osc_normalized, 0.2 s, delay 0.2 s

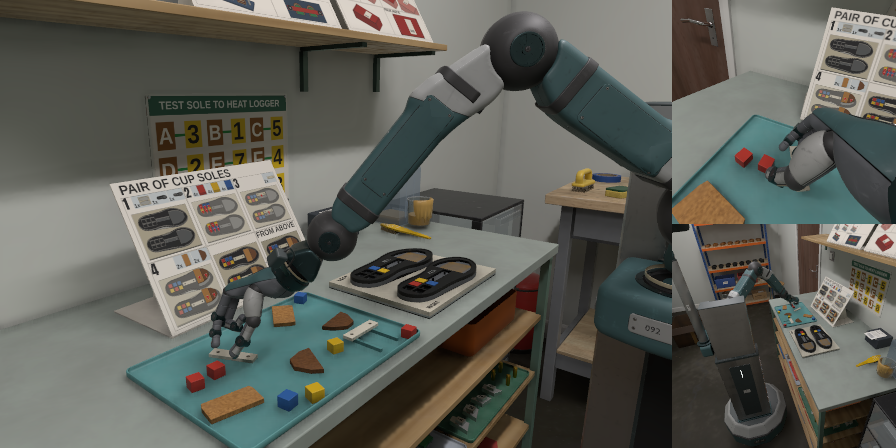R 475 -534 49, 52 0 -85, 1 -100 0, 17, tips 15 24 124, 15 70 125, 6 43 74. Base. Camera 889 52 422, -73 -64 -25, -66 75 0

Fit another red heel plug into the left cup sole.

[0.053, -0.004, -0.020, -0.008, 0.009, 0.028, 0.64, 0.000, 0.000, 0.000, 0.000, 0.000, 0.000, 0.000, 0.000, 0.000, 0.000, 0.000, 0.000]
